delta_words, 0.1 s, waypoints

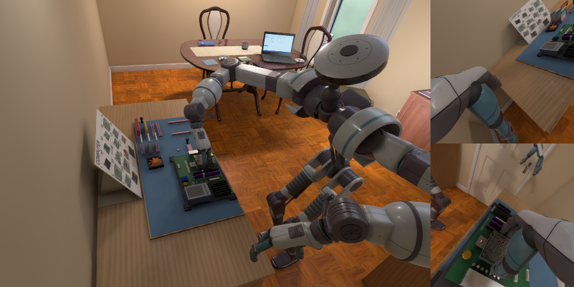R 7 863 939, -1 100 0, 34 1 -94, 79, tips 22 8 154, 34 107 155, 9 107 154. L 254 713 364, 1 100 0, 100 -1 -1, 119, tips 22 14 152, 30 -130 154, 6 -130 154. Base. Camera 949, 5 63 78, 100 -9 0

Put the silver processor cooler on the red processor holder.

R down 3 tipaway 0 close 2t500499500i500500500m500500500 L right 0 tipaway 0 B500500500
